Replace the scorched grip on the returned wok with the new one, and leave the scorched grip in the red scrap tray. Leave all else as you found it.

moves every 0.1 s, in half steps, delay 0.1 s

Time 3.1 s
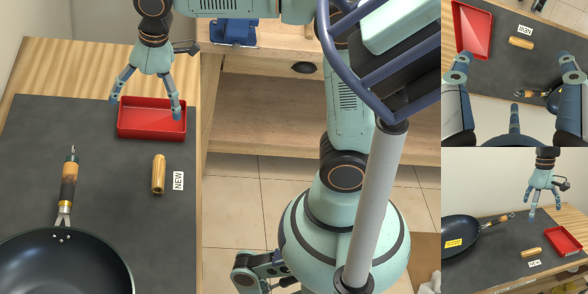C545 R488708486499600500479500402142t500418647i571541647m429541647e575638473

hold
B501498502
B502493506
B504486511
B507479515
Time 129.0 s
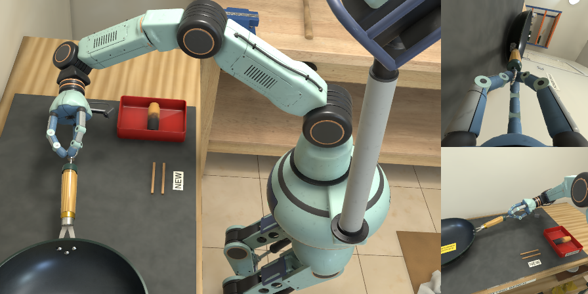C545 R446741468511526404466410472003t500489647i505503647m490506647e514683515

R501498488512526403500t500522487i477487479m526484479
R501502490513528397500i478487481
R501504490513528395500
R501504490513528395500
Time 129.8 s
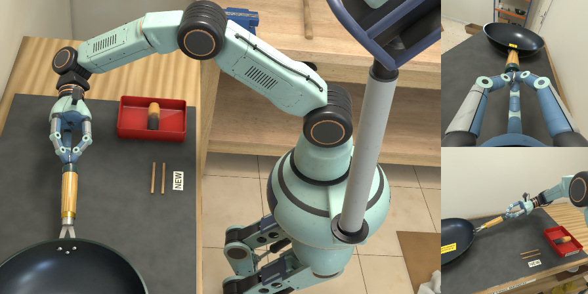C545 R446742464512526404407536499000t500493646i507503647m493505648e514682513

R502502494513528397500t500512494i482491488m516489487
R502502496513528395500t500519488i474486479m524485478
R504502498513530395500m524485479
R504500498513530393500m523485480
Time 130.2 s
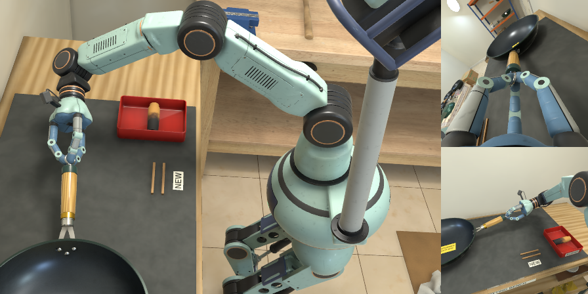C545 R447742463512526404461590520000t500495645i505502646m496504646e514682513

R504500496513528395500
R502500496513528395500
R502498496513528393500
R502498496513528393500
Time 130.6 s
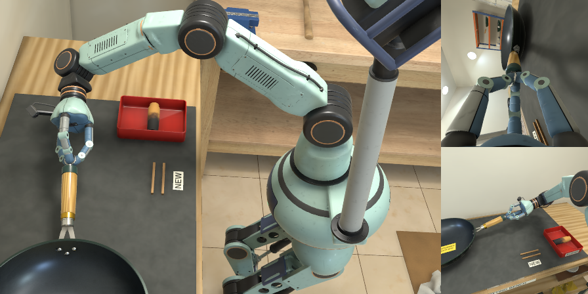C545 R447742463512526404540587528000t500495645i505502646m496504646e515682513

R502498496515528395500
R502496496515530395500
R502496496513530395500
R502496498513528395500
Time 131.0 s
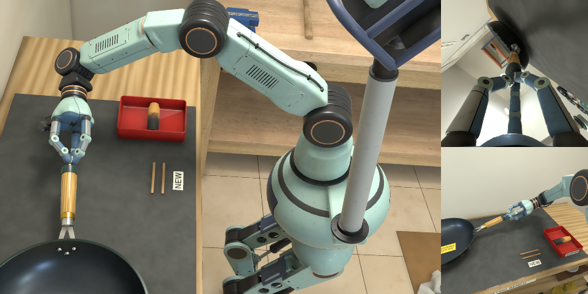C545 R448742463511526404594529519000t500495645i505502646m496504646e515681513

R500496498512526399500t500516489i476487481m522486481
R498496500511522421500t500507494i486493489m512491489
R500496502506514446500t500491500i504503498m495502498
R500496504502506474500t500481502i516510501m483508501
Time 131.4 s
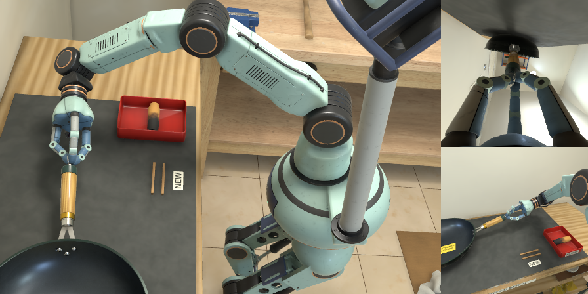C545 R448741463511527404593464501000t500494645i506502645m495503645e515681513

R498498506501502492500t500480502i516511502m483509502
Rm485508503
Rt500495500m493504501
R502500500
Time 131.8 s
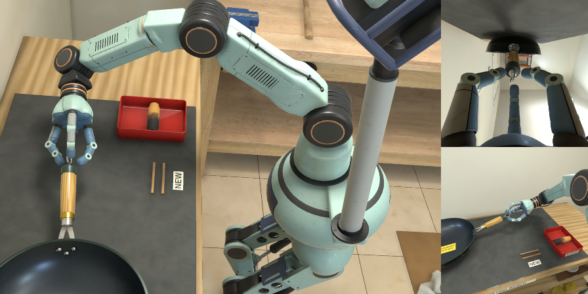C545 R448741464512526404590457499033t500474646i521511646m479512647e515681513

Rt500501500
R500500500500498506500
R498500500496492530500
R498502500493486556500
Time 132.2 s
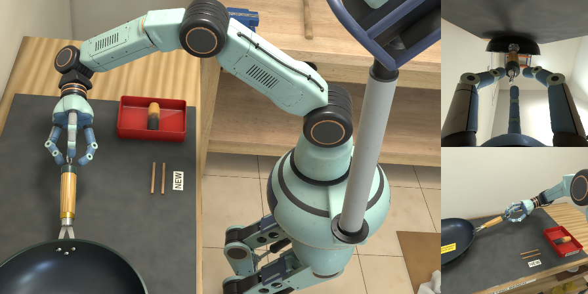C545 R448741464512526404592461501035t500474646i522512647m478513647e515681513

R498502500489478581500
R500502500488474597500
R498502500487472603500
R498502502487470605500
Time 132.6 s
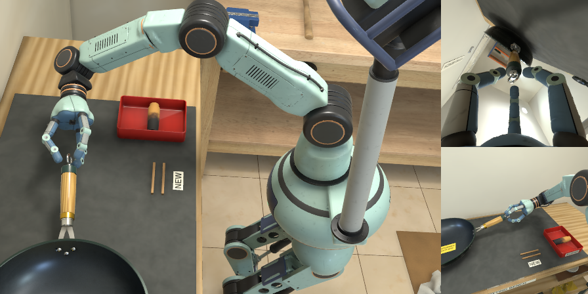C545 R447741464511526404596523518035t500474646i522512647m477513647e515681513

R498504502485470607500
R498504500485470607500
R500502500485470607500
R500500500487472605500
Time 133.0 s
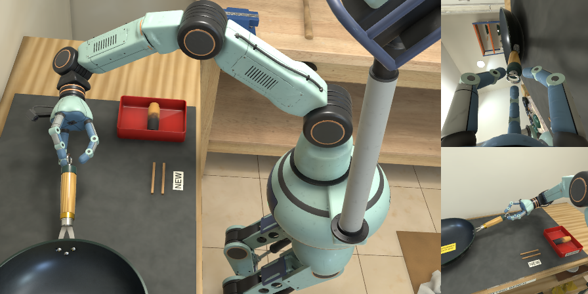C545 R447742464512526404544585529035t500474646i522512647m477513647e514682513

R500500500485472607500
R500500500485472603500
R500500500487472603500
R500500500487470607500
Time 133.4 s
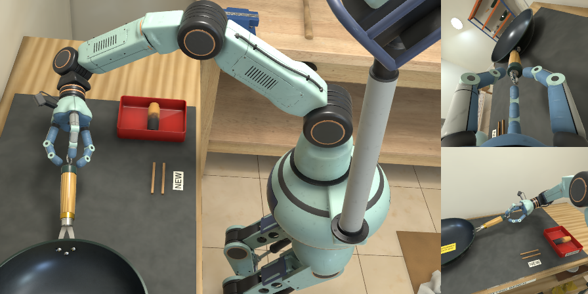C545 R447742464512526404464591520035t500474646i522512647m477513647e514683513

R500500500485470605500
R500500500485470605500
R500500500485470607500
R500500500485472605500
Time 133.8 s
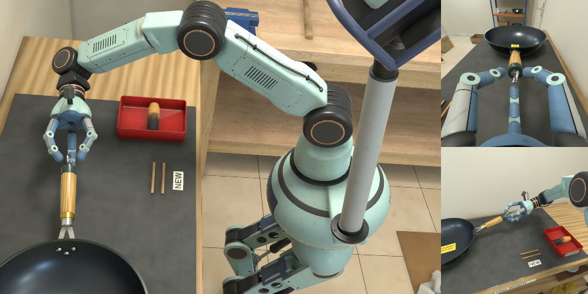C545 R447742464513526404407537498035t500474646i522512647m477513647e514683513

R500500500485472603500
R500500500487472605500
R500500498487470607500
R500500496485470607500
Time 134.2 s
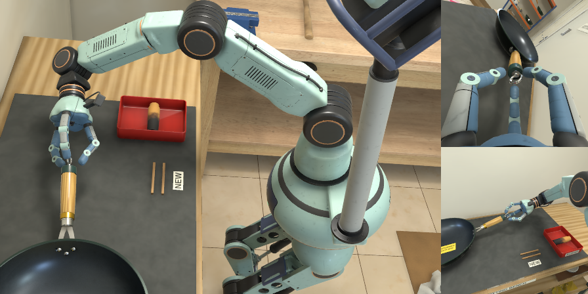C545 R447742464513527404411461477035t500474646i522512647m477513647e514683513

R498502496485470607500
R498502498485472605500t500504500i495498500m504498500
R498502498485472605500
R498500498486472599500t500504500i495498500m504498500
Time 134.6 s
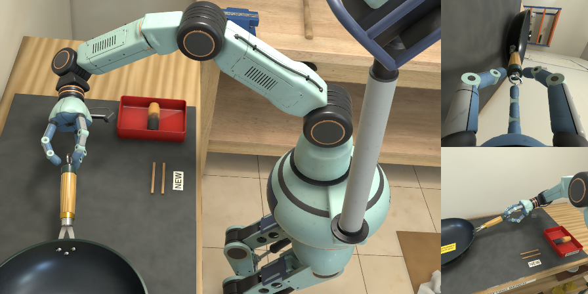C545 R447742463513526404473408471032t500476646i520512647m479512647e514683513

R498500496489478581500t500504500i495497500m504497500
R498502496493486558500t500504500i496497500m504497500
R500500498496492530500t500504500i496497500m504497500
Rt500504500i495497500m505498500
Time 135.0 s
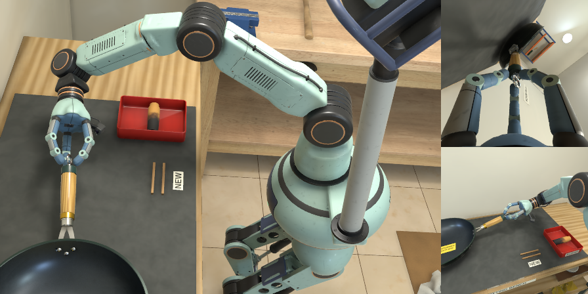C545 R446742463513526404528407478021t500481646i515509647m483509647e514683513

R500500502500500502500t500504500i495497500m505498500
Rt500504501i495497500m505498500
R500500500t500504501i495497500m505497500
Rt500505500i495497499m501500499
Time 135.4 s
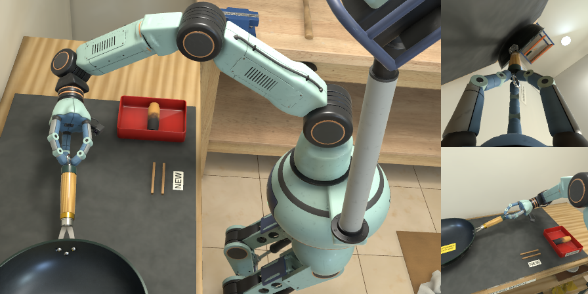C545 R446742463513526404530407478011t500486647i510506647m487507647e514683513

Rt500506499i499499499
R500500500501502492500t500502499i497498498m503499498
R500502498504508470500t500509495i486492492m515492493
R500502498509514445500t500515491i477487484m523487486
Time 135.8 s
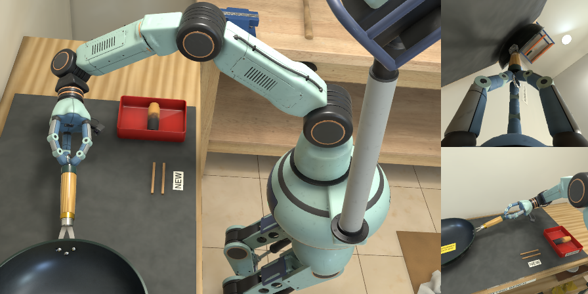C545 R446743463513526404525406478008t500489647i510506648m488506646e514683513

R502502498511522419500i478487485m519489488
R502502498514528401500t500515492i477486484m517492489
R502504498515530393500t500516490i475484481m519492486
R502504498515528393500t500518489i473483478m521491484
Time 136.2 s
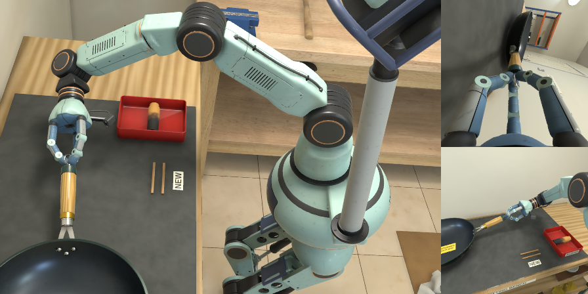C545 R447743463513526404460413471001t500491645i509506648m494501644e514683513

R502504498515528395500i472483477m522490483
R502502498517528393500t500518489
R504502496517528393500
R504500496515528393500
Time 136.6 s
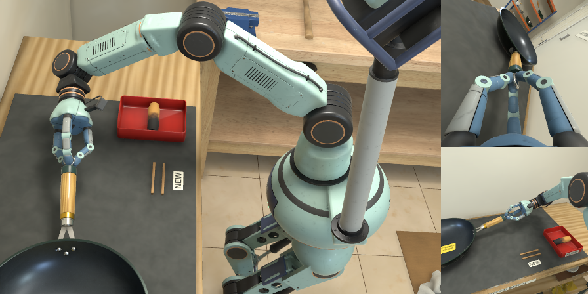C545 R447743463513526404406472480001t500492645i509506648m494500644e514683513

R504500496515530391500
R502500496517528391500
R502500496515526393500
R502500496515528391500
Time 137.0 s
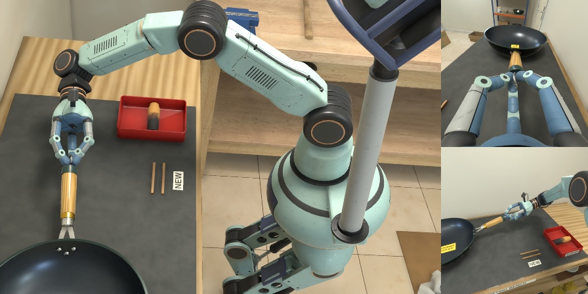C545 R448742463513526404413550502001t500492645i509506648m494500644e515682513

R502500496515528393500
R502500496515528395500
R500500496515528391500m522491484
R500498496515528391500
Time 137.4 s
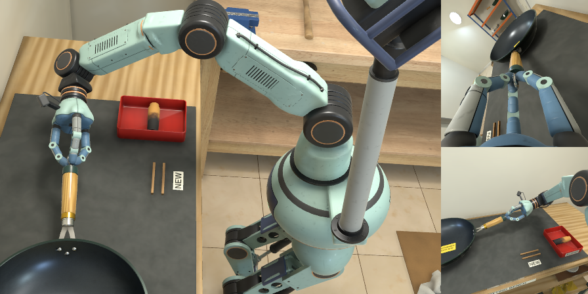C545 R448742463512526404477595523001t500492645i509506647m494500644e515681513

R498500496515528391500
R498500496513528391500
R498500496513528393500
R498500496515528393500
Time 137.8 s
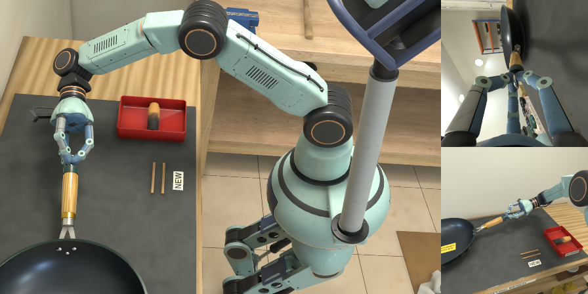C545 R448742462513526404557577528001t500492645i509506647m493500644e515682513

R498500496515528395500
R496502498513530393500
R496502498513530393500
R496502500512528399500t500517489i473483478m521491484
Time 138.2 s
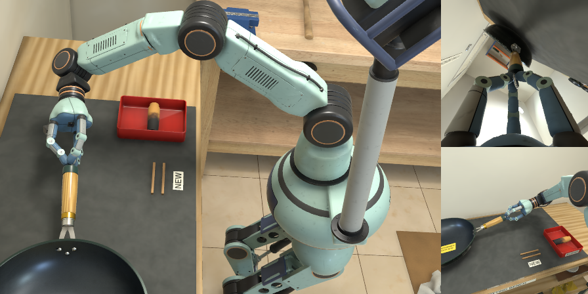C545 R447742462513526404598509515001t500492645i509507648m494500644e515682512

R498500502511522419500t500508494i483489486m512496491
R498500502507516444500t500493500i501499496m496506500
R498498504504508472500t500483502i512506499m485512503
R499498508t500484502i514507500m484512504
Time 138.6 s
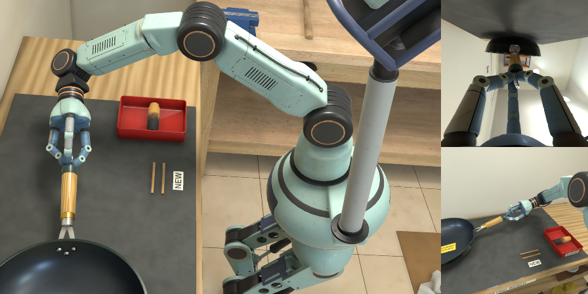C545 R447742462513526404590457500004t500489645i510506646m493501643e514683512

Rm485511504
R500500500500500500500i506503501m493505501
Rm498502500
hold
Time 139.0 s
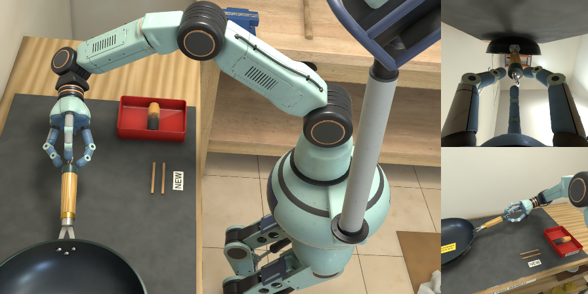C545 R446742463513527404590456500035t500475647i522513647m477513647e514683513

R500500500498498506500
R502500500496492530500
R502500500493484556500
R502500500489478581500
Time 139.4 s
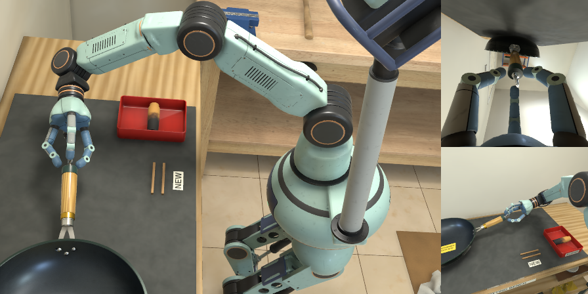C545 R447742463513526404595470504035t500475647i522513647m478513647e514683513

R502502500486474599500
R502502502485472605500
R502500502485470607500
R502500500485470607500
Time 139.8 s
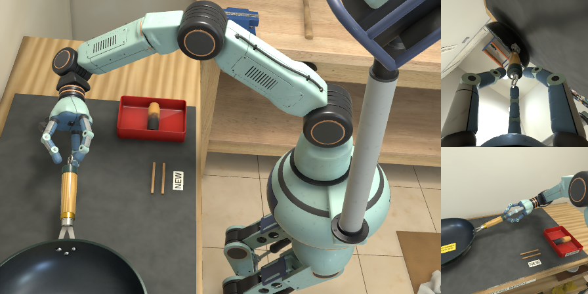C545 R447742463513526404588541523035t500475647i522513647m478513647e514682513

R502502500485470609500
R502502500485472607500
R502500500485472607500
R500500500487472605500
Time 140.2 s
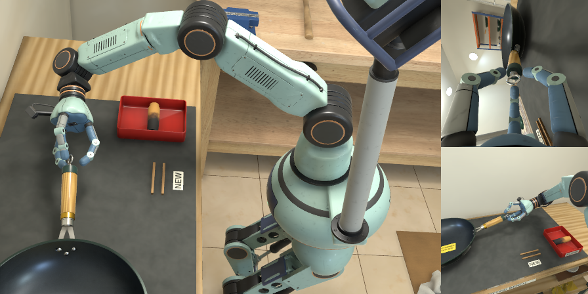C545 R447742463513526404525593529035t500475647i522513647m478513647e515682513

R500500500487470605500
R500500500485470607500
R500500500485470609500
R500500500485472607500
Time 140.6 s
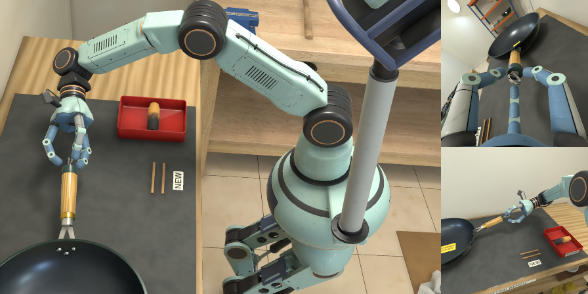C545 R447742463513527404445582516035t500475647i522513647m478513647e515682513

R500500500485472607500
R500500500487472607500
R500500500487470609500
R500500498487470607500
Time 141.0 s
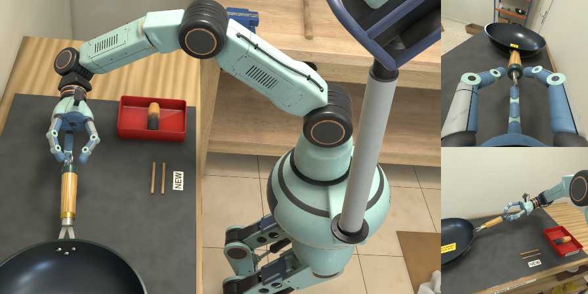C545 R447742463512527404402517493035t500475647i522513647m478513647e515681513

R502502498487470605500
R502502498485472605500
R502502498485472607500t500505500i495497500m504497500
R502502498487472605500
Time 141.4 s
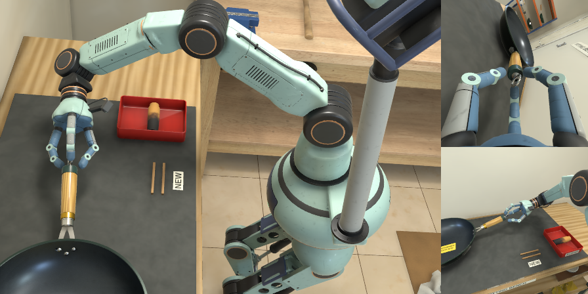C545 R448742463512526404423442475035t500475647i522513647m478513647e515681513

R502500498487472603500t500505500m504497500
R502500498489478581500t500505500i495497500m505498500
R502500500493484560500t500505500i495497500m505498500
R500500500497492532500t500505500i495497500m505498500
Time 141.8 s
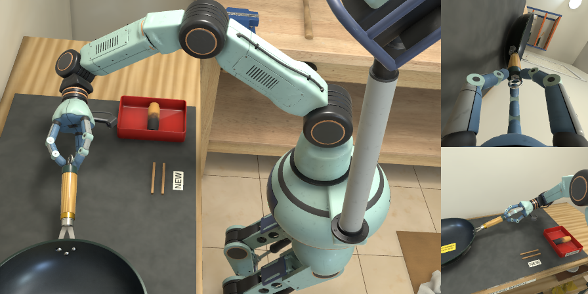C545 R448743463511526404482406472022t500481647i517509647m483510647e515681513

Rt500505500i495497500m505497500
Rt500505500i495497500m504497500
Rt500505500i495497500m505497500
Rt500505500i495497500m505497500
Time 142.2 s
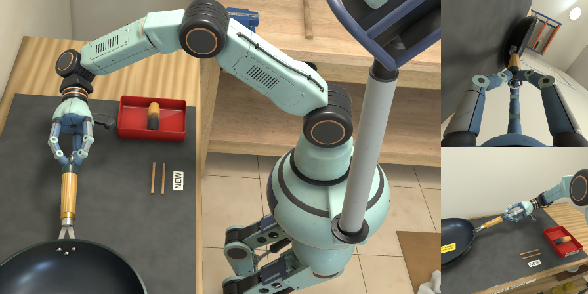C545 R448743463511526404491404473010t500487647i511506647m488507647e515681513

Rt500505500i495497500m501499500
R502500500500500494500t500505500i494497499
R502500498502506470500t500505497i492496495m509495495
R500500496507516442500t500512492i484491488m519489488
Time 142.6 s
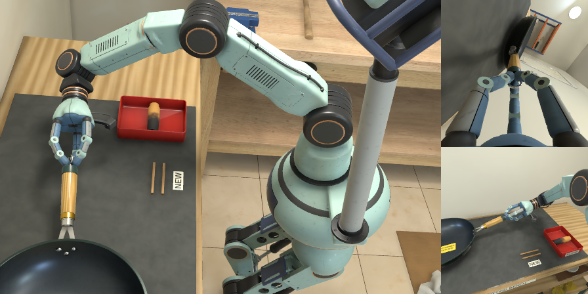C545 R448742463512526404487405472004t500492647i507504648m488507648e515681513

R500500496511524417500t500518487i476487480m528484480
R500498496512526401500t500519487i474487478m528483478
R500498496513528395500t500517489i474487479
R498498496513528393500
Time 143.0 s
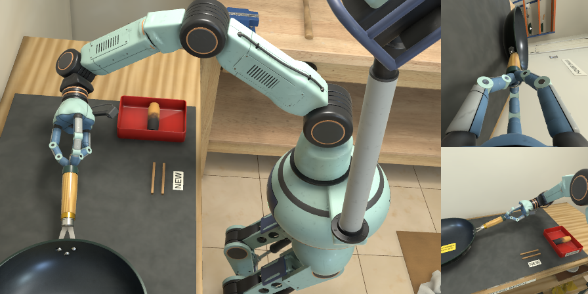C545 R448742462511526404428435474000t500495644i508502646m489506647e515681513

R498498496513528391500
R498500496513530391500
R498500496513530391500
R498500496511530391500
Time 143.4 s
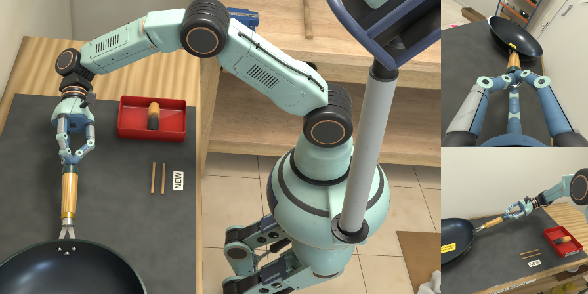C545 R448741462510527404401511492000t500495644i508501646m490505647e516680512

R498502498511528393500
R498502498511528391500
R496502498513530393500
R496502498513530391500
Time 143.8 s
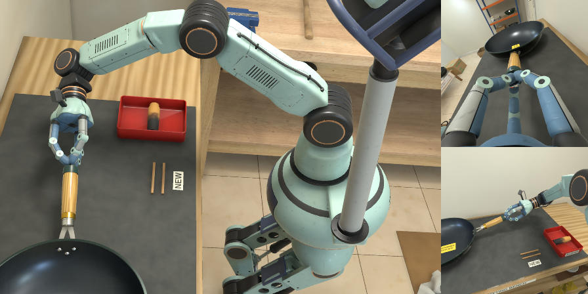C545 R447742462511526404440579515000t500495644i508501646m489505647e515681512

R498504498513530393500m528485479
R498504498513530393500
R498504498511530393500
R498504498513532391500
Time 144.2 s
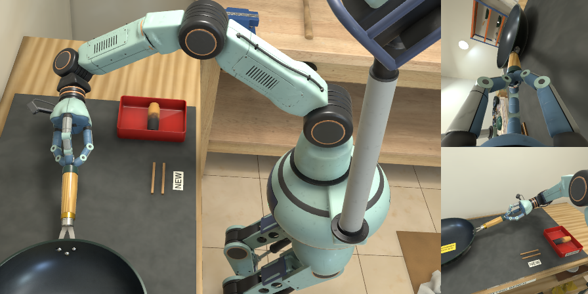C545 R447742462512527404520594529000t500495644i508501646m490505647e515681512

R498504498513530393500
R500504498513530393500
R500504498513532391500
R502504498515532393500
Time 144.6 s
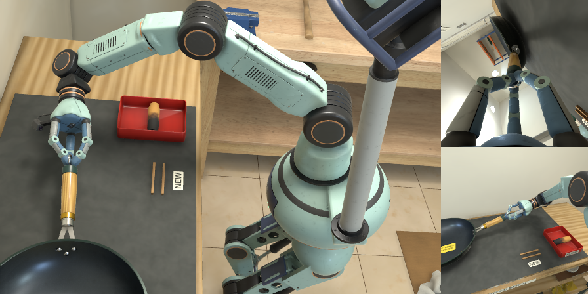C545 R447743462512526404586546523000t500495644i508501646m490505647e514682512

R502504500515530391500
R502504500513528397500t500515490i474489480m527485479
R500504502511524419500t500506495i484494488m518491487
R500500502508516447500t500490500i502504497m501501496
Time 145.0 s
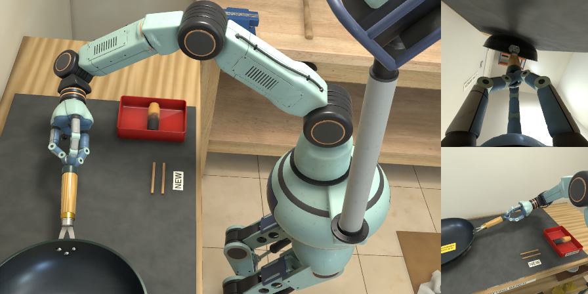C545 R448743463512526404595470504000t500495644i508501646m489505647e515682513

R500500504504508472500t500480502i513511500m490507499
R500498506t500481503i514511502m488508500
Ri513510503m488507502
Ri506504501m494503501
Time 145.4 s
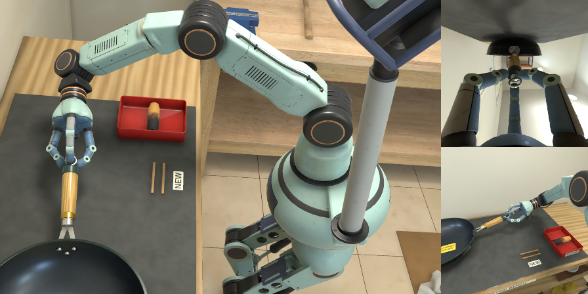C545 R447743463511526404588453498028t500477646i518510646m481511646e515682513

hold
hold
R500500500498492526500
R502498500493484556500
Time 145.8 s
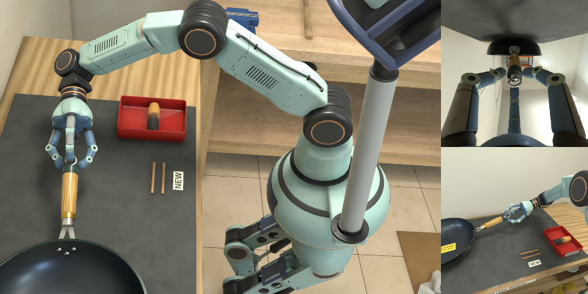C545 R447743463511527404590456498035t500475647i522513646m478513647e515682513

R502498500489478581500
R502498500488474597500
R502498500487472603500
R502498500487472603500
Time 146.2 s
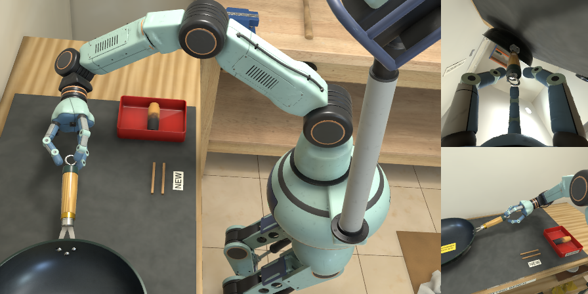C545 R448742463511527404597517516035t500474647i522513646m478513647e515681513

R500498500487470607500
R500498500487470607500
R500498498487472605500
R500500498487472603500
